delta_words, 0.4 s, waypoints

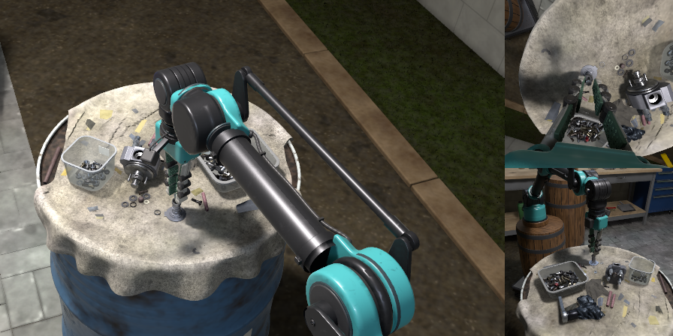R -52 931 897, 0 100 0, -67 0 74, 17. Camera 1009, 7 69 72, 99 -11 0

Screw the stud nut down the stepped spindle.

R down 1 ccw 50
